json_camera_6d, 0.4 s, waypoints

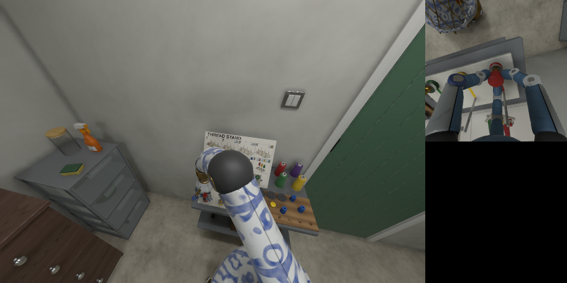R -40 295 777, 0 77 64, -52 -55 65, 21, tips 0 -19 146, 16 10 146, -13 11 146. Base. Camera 785, 0 -76 -65
{"arm": {"position": [-0.040, 0.295, 0.777], "rotation": [-0.854, 0.331, -0.401, -0.520, -0.549, 0.654], "gripper": 0.021, "thumb": [0.000, -0.019, 0.146], "index": [0.016, 0.010, 0.146], "middle": [-0.013, 0.011, 0.146]}, "base": [0.000, 0.000, 0.000]}

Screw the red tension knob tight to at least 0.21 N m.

{"arm": {"position": [-0.039, 0.295, 0.776], "rotation": [-0.950, -0.194, 0.243, 0.311, -0.610, 0.729], "gripper": 0.006, "thumb": [0.000, -0.003, 0.137], "index": [-0.005, -0.004, 0.134], "middle": [0.005, -0.005, 0.133]}, "base": [0.000, 0.000, 0.000]}
